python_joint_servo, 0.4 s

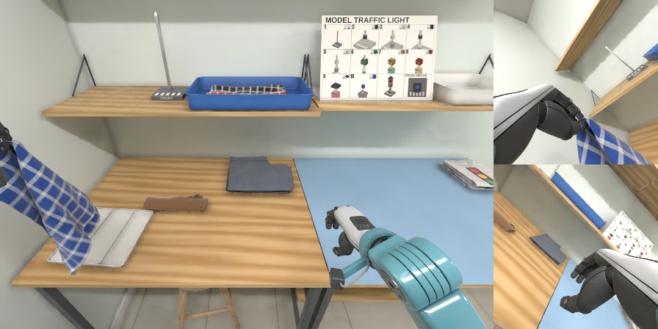R joints 15 24 -19 137 1 -85 30, 462 -199 1013, 35 0 -94, 94 0 35, 40, tips 15 20 125, 21 74 125, 4 74 125. L joints 26 46 14 136 14 -83 32, 488 439 1243, 66 28 -69, -64 -27 -72, 0, tips 16 -41 123, 21 -55 125, 4 -56 124. Torso joints 359. Base. Head 0 34. Camera 140 0 1433, 83 0 -56, 0 -100 0
right.servo_j([0.257, 0.417, -0.338, 2.397, 0.014, -1.487, 0.532])
right.gripper.move(0.040)
right.move_thumb(0.015, 0.020, 0.125)
right.move_index(0.021, 0.074, 0.125)
right.move_middle(0.004, 0.074, 0.125)
left.servo_j([0.449, 0.803, 0.251, 2.372, 0.249, -1.450, 0.561])
left.gripper.move(0.000)
left.move_thumb(0.016, -0.041, 0.123)
left.move_index(0.021, -0.055, 0.125)
left.move_middle(0.004, -0.056, 0.124)
torso.move(0.359)
base.move(0.000, 0.000, 0.000)
head.move(0.001, 0.600)

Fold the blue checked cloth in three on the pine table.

right.servo_j([0.254, 0.415, -0.328, 2.391, 0.028, -1.474, 0.537])
right.gripper.move(0.039)
right.move_thumb(0.016, 0.020, 0.125)
right.move_index(0.021, 0.075, 0.125)
left.servo_j([0.465, 0.800, 0.228, 2.374, 0.238, -1.457, 0.567])
left.move_thumb(0.016, -0.047, 0.121)
left.move_index(0.021, -0.049, 0.123)
head.move(0.003, 0.600)
